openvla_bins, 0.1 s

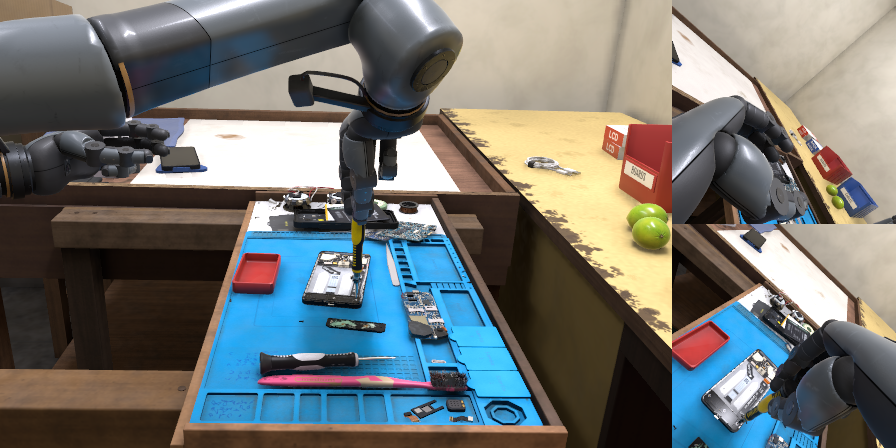R 25 -20 691, -3 90 43, -11 -43 90, 4, tips 17 35 123, 24 56 124, 6 54 124, -14 43 56. L -227 -92 760, 100 7 -3, -6 40 -92, 43, tips 17 -17 124, 26 -76 125, 6 -76 125, -13 -40 67. Camera 353, 3 -93 -36

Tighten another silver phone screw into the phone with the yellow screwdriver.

128 128 128 128 130 128 0 128 128 128 128 128 128 128 128 128 128 128 128 128 128 128 128 128 128 114 128 128 128 128 128 128 128 128 128 128 128 128
